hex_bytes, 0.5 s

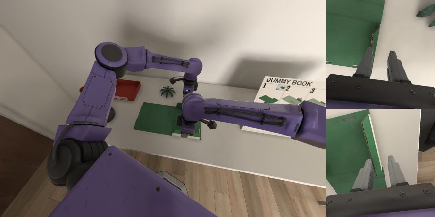R 104 496 232, 1 100 2, -18 2 -98, 32. L 136 497 454, 0 100 0, 17 0 98, 32. Base. Head 30 53. Camera 583, 0 80 60, 100 0 0

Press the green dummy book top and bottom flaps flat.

8028077FF7EE7FA801A8C7FA7F87E9800800800AA0800800800800800
